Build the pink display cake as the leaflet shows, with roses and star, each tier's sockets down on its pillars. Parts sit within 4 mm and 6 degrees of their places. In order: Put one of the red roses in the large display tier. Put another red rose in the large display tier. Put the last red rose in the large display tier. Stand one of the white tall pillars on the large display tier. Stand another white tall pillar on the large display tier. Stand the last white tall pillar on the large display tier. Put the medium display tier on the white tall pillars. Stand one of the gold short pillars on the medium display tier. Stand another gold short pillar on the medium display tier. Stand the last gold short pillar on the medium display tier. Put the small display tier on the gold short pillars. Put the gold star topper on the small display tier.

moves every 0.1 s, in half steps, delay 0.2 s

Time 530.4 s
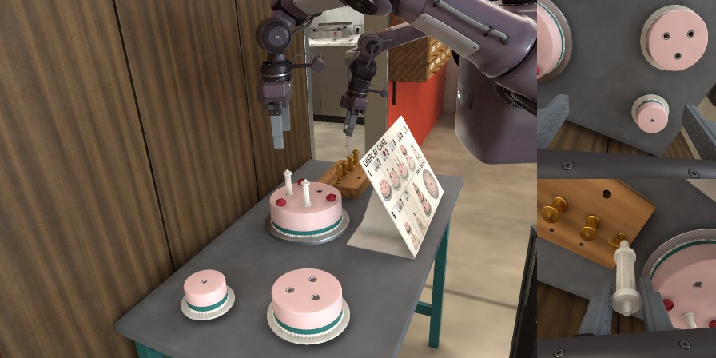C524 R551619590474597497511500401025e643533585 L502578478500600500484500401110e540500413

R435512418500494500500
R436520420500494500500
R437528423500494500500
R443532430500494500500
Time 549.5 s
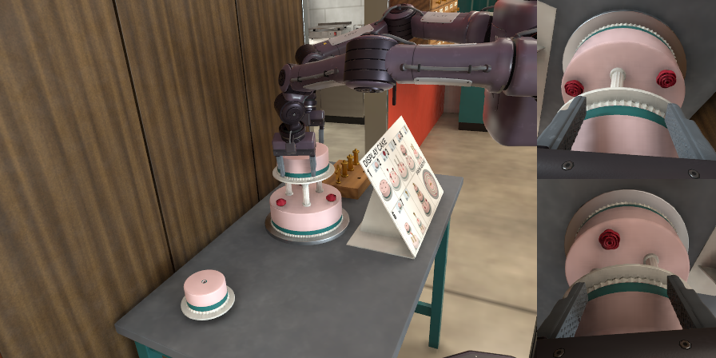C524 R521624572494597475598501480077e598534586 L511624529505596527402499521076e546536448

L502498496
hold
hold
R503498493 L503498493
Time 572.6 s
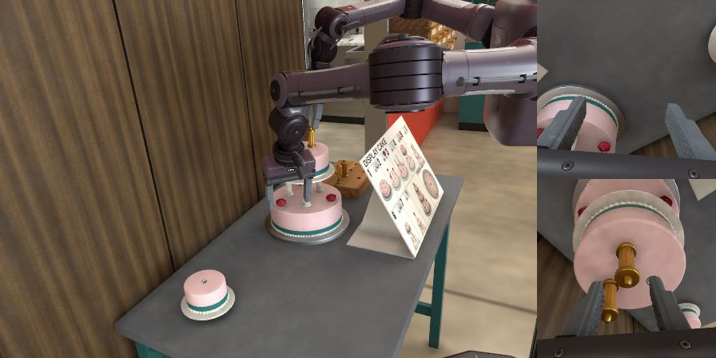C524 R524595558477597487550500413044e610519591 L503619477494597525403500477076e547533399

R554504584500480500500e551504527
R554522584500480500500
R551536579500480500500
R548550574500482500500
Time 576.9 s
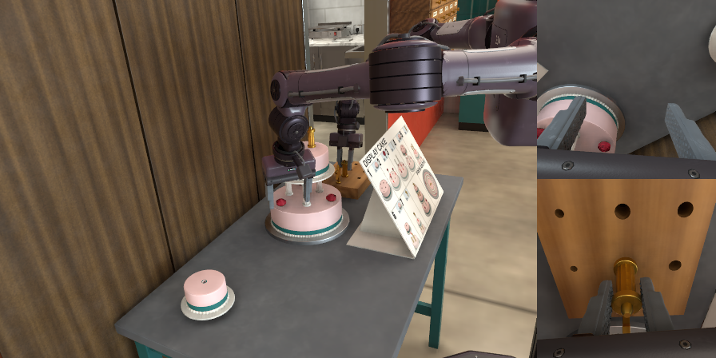C524 R556658609488597477589500455025e624548602 L503618477494597525403500477076e547533399

hold
R502482496
R502464496
R503448498
R502438496
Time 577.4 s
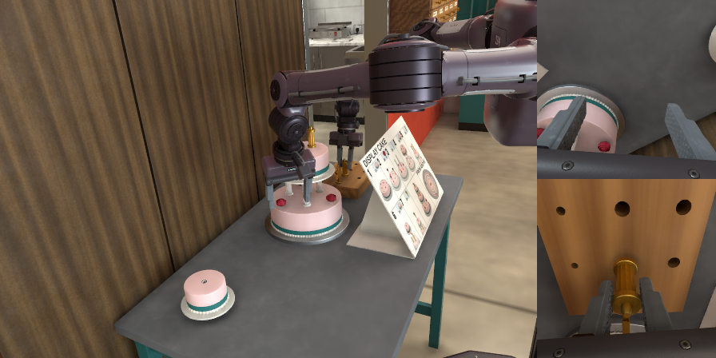C524 R556653609488597477589500455025e625546602 L503618477494597525403500477076e547533399

R498424489500498500500
R494414483500496500500
R490406478500496500500
R488400474499496498500e496462498
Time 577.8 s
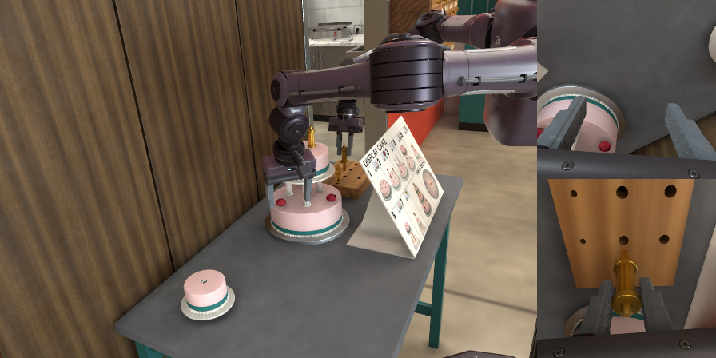C524 R555636607488597477590501457025e630540604 L503618477494597525403500477076e547533399

R487398473499494498500e492458495
R487398473
R486398471500496500500
R485398469500494500500e481458489
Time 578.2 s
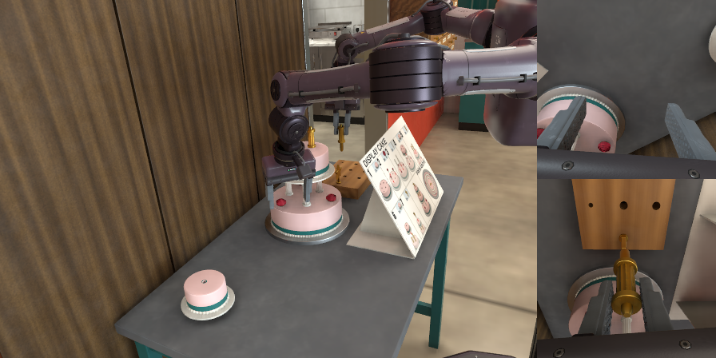C524 R552617602489597477591501459025e632532604 L503619477494597525403500477076e547533399

R488400470500494500500e476440482
R487400468499496498500e476436477
R482402464500496500500e473436472
R478404459502494499500e468434466
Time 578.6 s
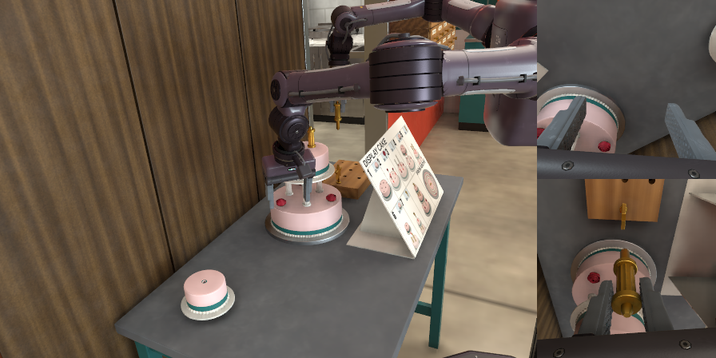C524 R548592595490597476593500463025e630521601 L503618477494597525403500477076e547533399

R476410451502494499500e462436460
R470418443500494500500e461438454
R464428433500494500500e458440449
R461440425500494500500e454450447
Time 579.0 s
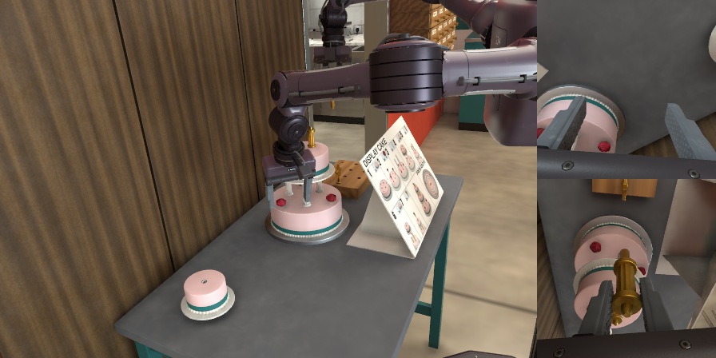C524 R542573585491597476594501467025e624507593 L503618477494597525403500477076e547533399

R457456418500494500500e449466450
R452470414498496501500e444484453
R450486411498496501500e440494455
R452502410500494500500
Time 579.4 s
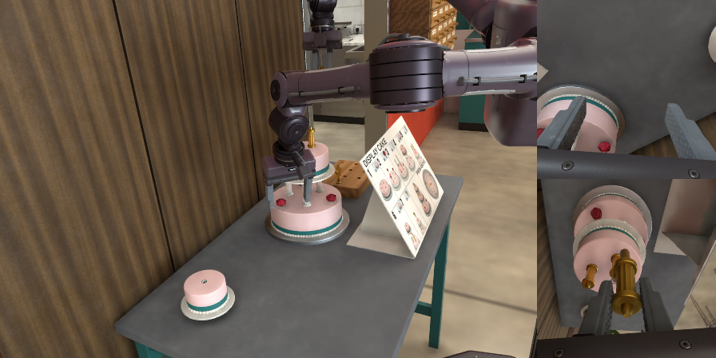C524 R533565569492597476596500471025e615498583 L503618477494597525403500477076e547533399

R454520413500494500500
R454538418498494501500
R463558431498494501500
R471574445499494503500
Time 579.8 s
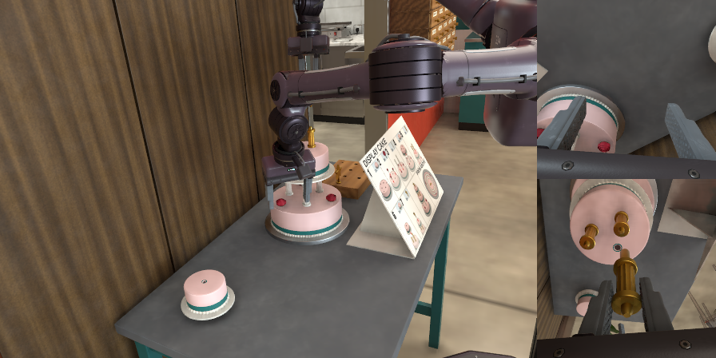C524 R522569550494597475597500475025e603500574 L503618477494597525403500477076e547533399

R482586464499494503500
R490590478
R498574489500498500500
R502550496500498500500
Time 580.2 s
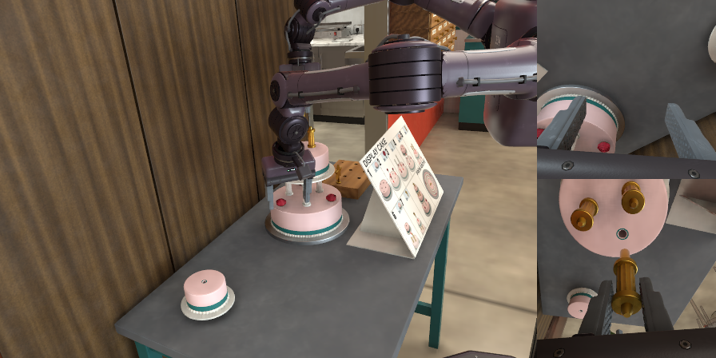C524 R516590540495597475598500479025e596510573 L502618477494597525403500477076e547533399

R504524500
hold
hold
hold
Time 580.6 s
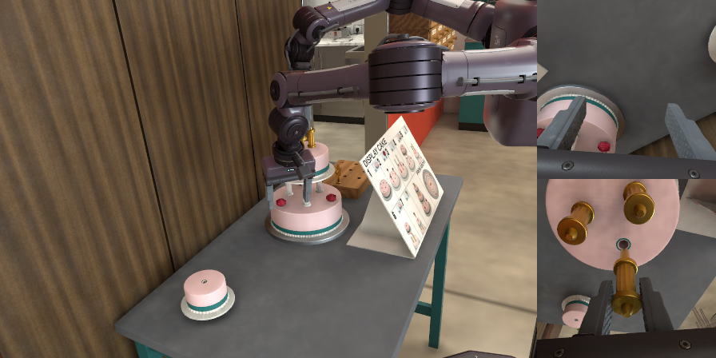C524 R516595540495597475598500480025e594513574 L503618477494597525403500477076e547533399

hold
hold
R504500502
R505500504
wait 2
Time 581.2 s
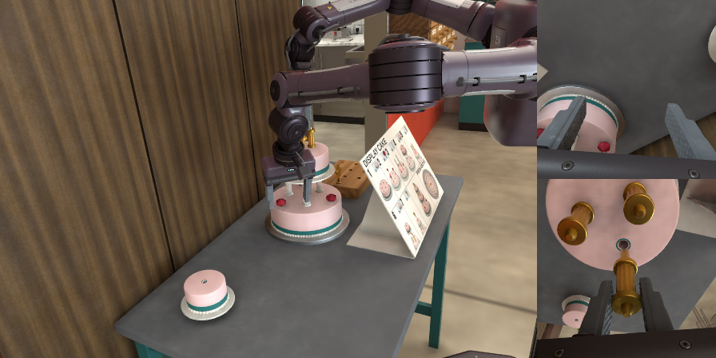C524 R516595540495597475598500480025e595513574 L502618477494597525403500477076e547533399

hold
R503502501
R501504502
R501508502
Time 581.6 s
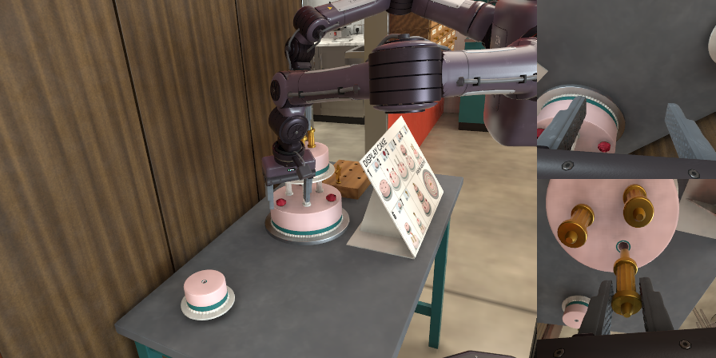C524 R516595541495597475598500480025e595513574 L503618477494597525403500477076e547533399

R503512501
R503518501
R504524500
R504530500
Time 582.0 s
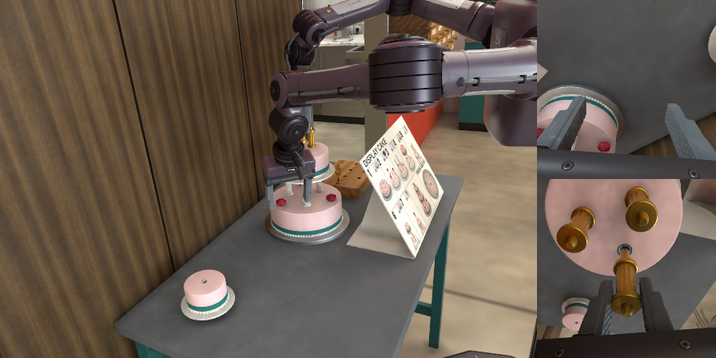C524 R516599541495597475598500480025e594515574 L503618477494597525403500477076e547533399

R503532501
R503528501
R504522500501500502519
hold
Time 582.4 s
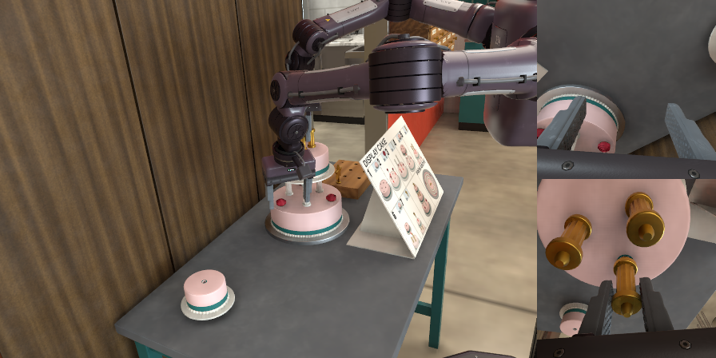C524 R516606541495597475598500480025e593519575 L502618477494597525403500477076e547533399

R504502500
hold
hold
hold
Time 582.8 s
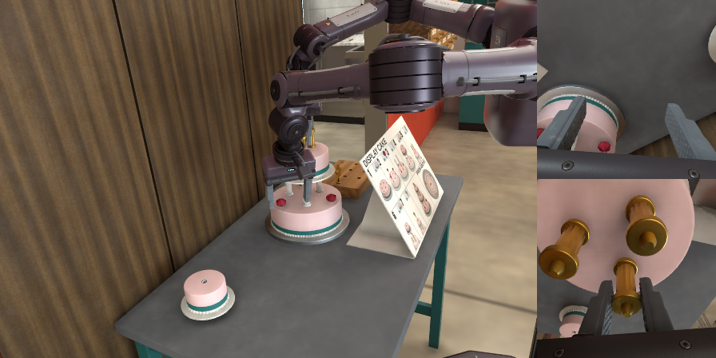C524 R516606541494597475598501480043e593519576 L503618477494597525403500477076e547533399

hold
hold
R502482499 L495510474498500501511
R502464499 L488524448498500501533
R503450498 L482534428e510508472
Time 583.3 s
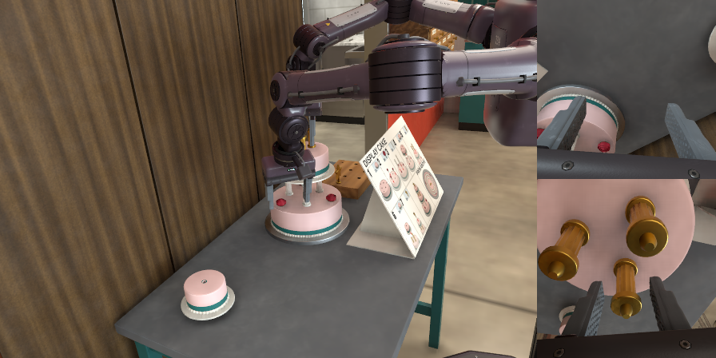C524 R516605541494597475598500480044e593519575 L502619475494597525403500477076e547533398

R507442496 L481536422
R517432494e511464491 L485528436
R529424493 L491520456
R542418492 L497508481
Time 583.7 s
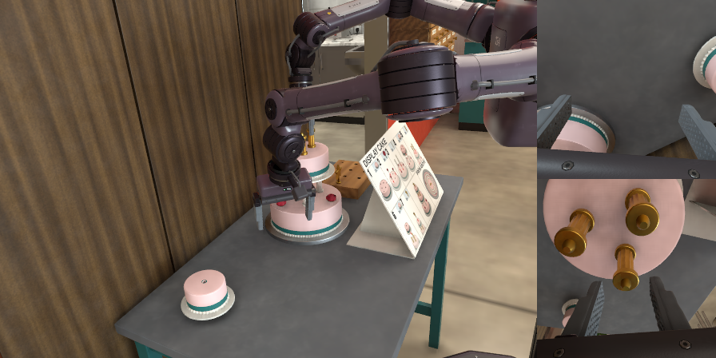C524 R517593540494597475598501480044e596512575 L498627460494597525403500477109e550535390

R550416489 L502502496
R555418489
R552424485e533458500
R540442488e528458492
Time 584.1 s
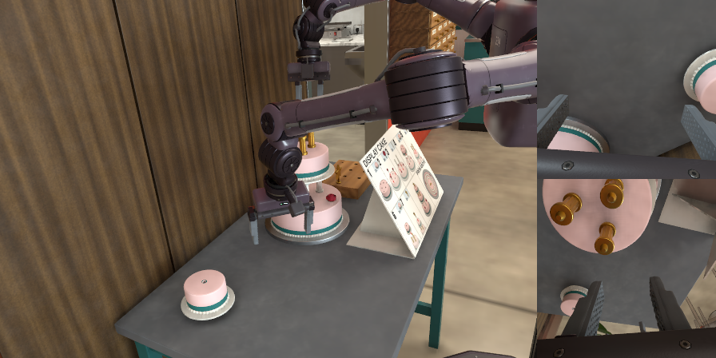C524 R525577538494597475598501480044e604504578 L497628457494597525403500477109e551536389

R528460492e518472491
R517482496
R506494498
hold
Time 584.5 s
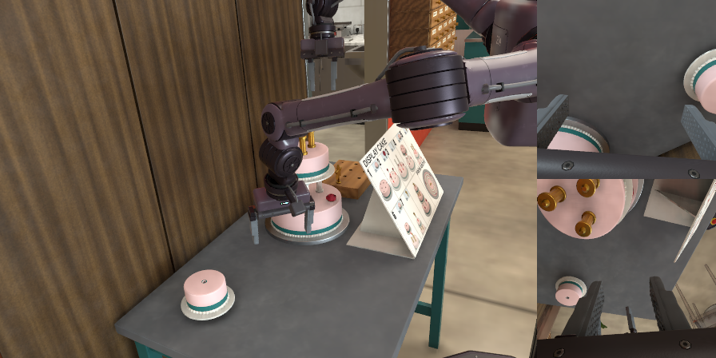C524 R533566536494597475598501480044e610498578 L497628457494597525403500477109e551536389

hold
hold
hold
R506498501
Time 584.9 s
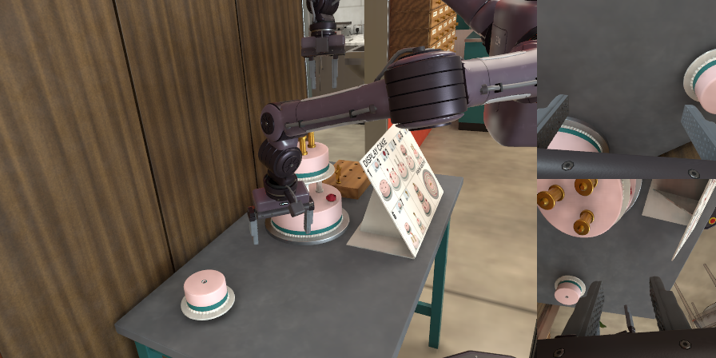C524 R533566536494597475598500480044e610498578 L497628457494597525403500477109e551536389

L504496502
hold
L503498501
hold
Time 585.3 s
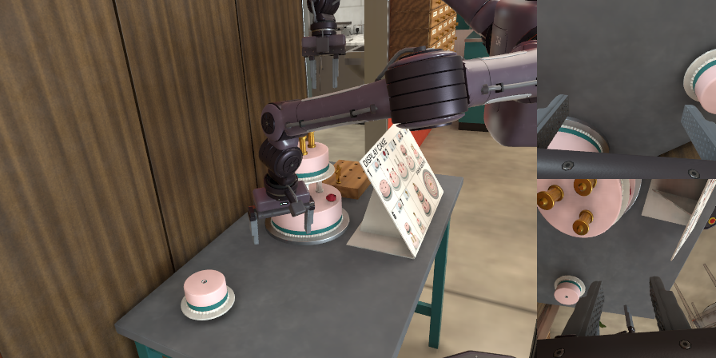C524 R533566536494597475598501480044e610498578 L497628457494597525403500477109e551536389

hold
B501502496
B503507484
B507514468
B510521453
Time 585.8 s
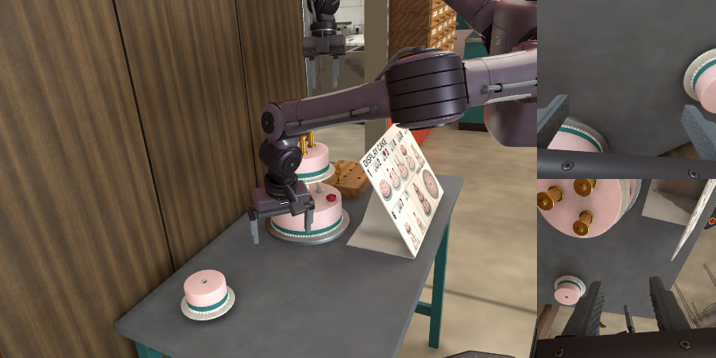C524 R533566537494597475598501479044e611498578 L497628458494597525402500478109e548536390

B513527442
R499500496 B515530435
B515530433
B515529435
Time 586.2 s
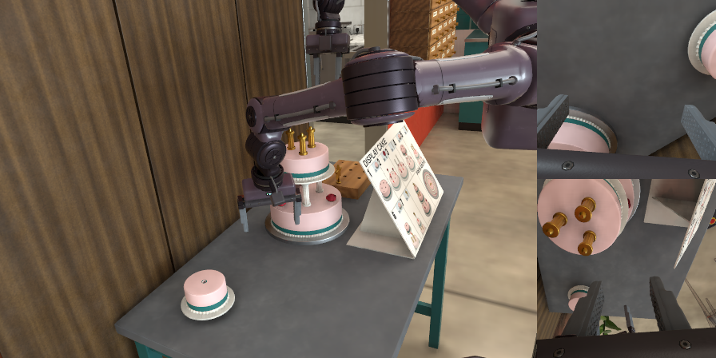C524 R537566546490597476593500464044e621498574 L489628474498597525400500493109e527536400

B513526442
B510521453
B507514467
B504507484
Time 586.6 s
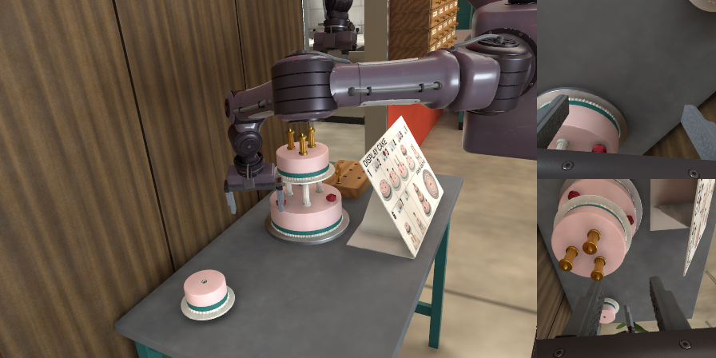C524 R543566557486597479584500446044e631498569 L481628496503597525401500513109e507536413

L506496499500498500500
hold
hold
hold
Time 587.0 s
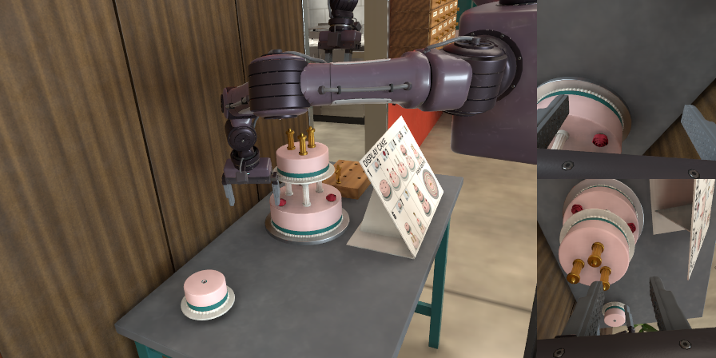C524 R544566559485597479583501444044e632498568 L481628500504597525401500515109e504536416

hold
L483512479500502500500
L467524456
L454534437500502500500
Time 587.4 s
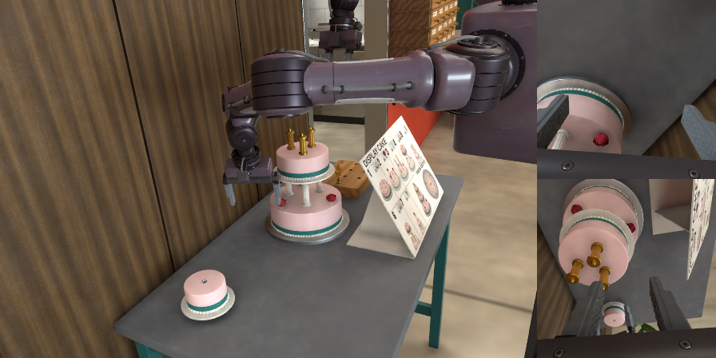C524 R544566559485597479583500444044e632498568 L480629498504597525401500516109e505536415

L447540429500504500500
L442542426500506500500
L442542426
L444542427502504501500e499514497
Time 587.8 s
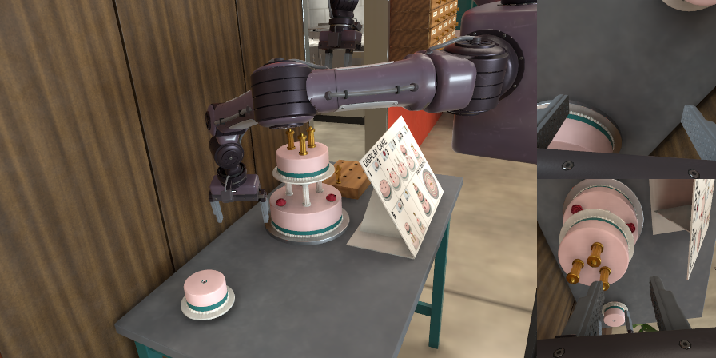C524 R544566558485597479583501444044e632498568 L468638483505597525402500519109e505540410

L444542427502504501500e498514506
L444540427500504500500
L449538433500504500500
L460530448501504503500
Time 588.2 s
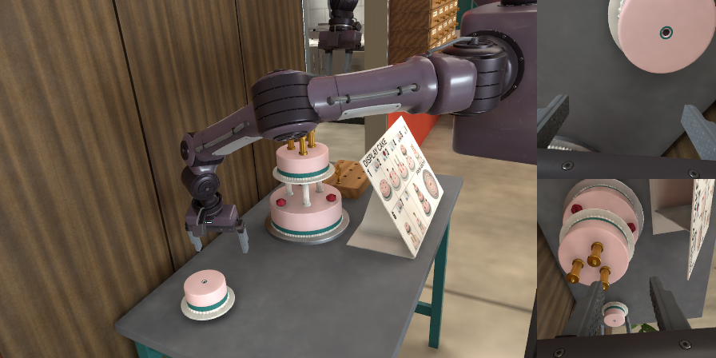C524 R544566558485597479583501444044e632498568 L455648467506597525402501522109e505544409

L475520463
L488508482
L499500494
hold
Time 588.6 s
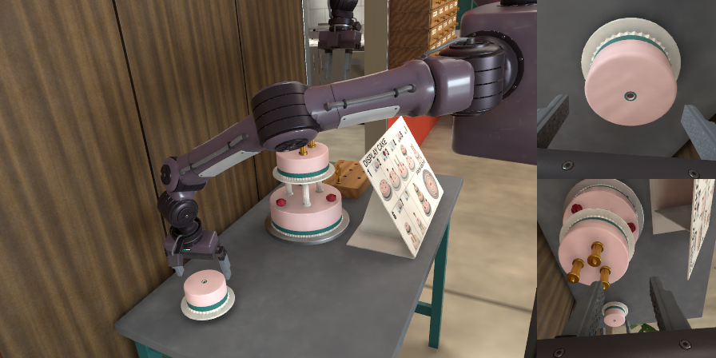C524 R544566558485597479583501444044e632498568 L448653459506596526403500524109e505547411

hold
hold
hold
hold
L503498502
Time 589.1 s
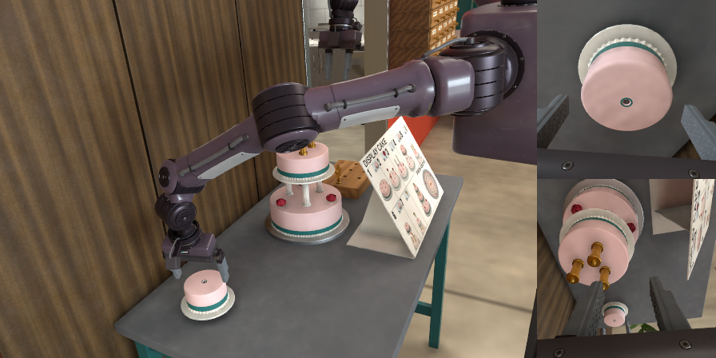C524 R544566558485597479583501444044e632498568 L448653458506597525403500524109e505547411

hold
hold
hold
L507514507
L509532516498502499500
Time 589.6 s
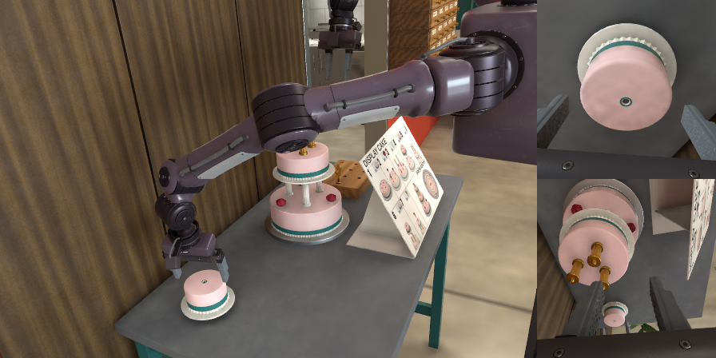C524 R544566558485597479583501444044e632498568 L448653459506597525403500524109e505547412

L508542513
L505542506500500500500
L504538501
L504528498
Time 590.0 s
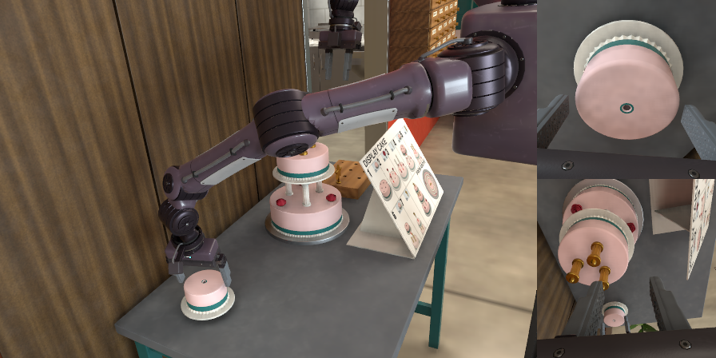C524 R544566559485597479583500444044e632498568 L448662461507597525403501524109e505553417

L504514498
hold
hold
L504496501500500500476
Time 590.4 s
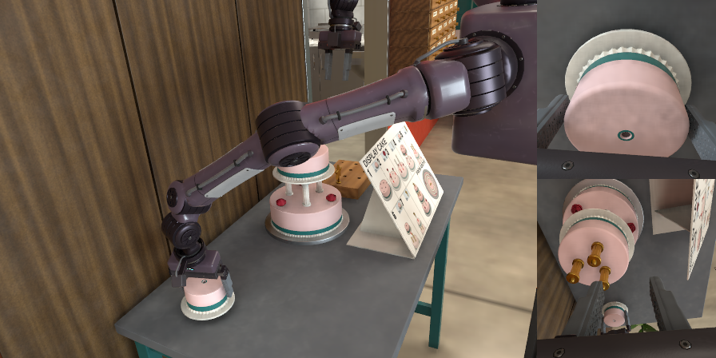C524 R544566558485597479583501444044e632498568 L448666461507597525403501524109e506557419

hold
hold
hold
hold
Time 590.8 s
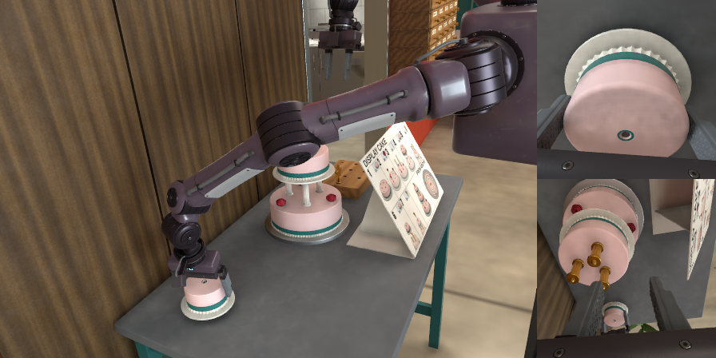C524 R544566558485597479583501444044e632498568 L448666461507597525403501524100e506557420

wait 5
L506498499
hold
hold
R502510508491500506507 L506482499
R496522519484500513518 L506464502
R495532528477500516500 L511438512
